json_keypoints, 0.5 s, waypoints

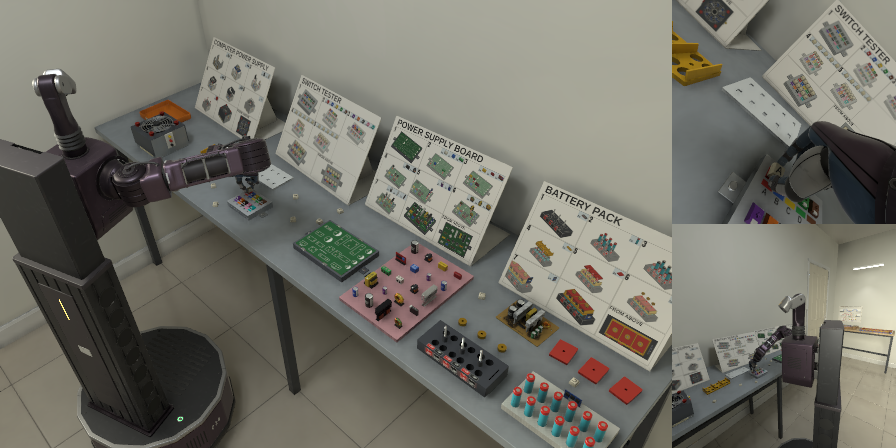R 477 -197 41, 2 0 -100, 94 -35 2, 5, tips 13 27 104, 13 52 105, 5 36 60, -8 34 54, -18 33 48. Base. Camera -810 -1262 1210, 67 39 -64, 46 -89 -6
{"arm": {"points": [474.0, -196.8, 160.8, 464.9, -193.0, 40.6, 488.5, -201.8, 41.1], "thumb": [12.6, 26.5, 104.2], "index": [12.9, 52.2, 105.4], "middle": [5.1, 36.5, 60.4], "ring": [-7.9, 33.6, 53.6], "little": [-18.2, 33.5, 48.2]}, "base": [0.0, 0.0, 0.000]}

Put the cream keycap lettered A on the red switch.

{"arm": {"points": [473.9, -197.0, 160.0, 462.1, -192.2, 39.7, 490.9, -202.9, 40.4], "thumb": [12.6, 22.5, 104.2], "index": [12.8, 55.5, 105.6], "middle": [5.1, 36.4, 61.4], "ring": [-7.9, 33.6, 54.7], "little": [-18.2, 33.5, 49.2]}, "base": [-0.1, 0.1, 0.000]}
